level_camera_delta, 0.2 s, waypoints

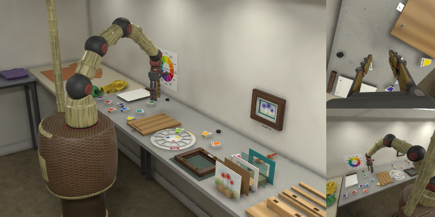R -48 921 2425, 1 100 -1, -45 0 -89, 56. Base. Camera 1846, 0 38 92, 100 0 0

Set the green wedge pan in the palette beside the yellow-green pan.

R478506555501500500500 B500500500
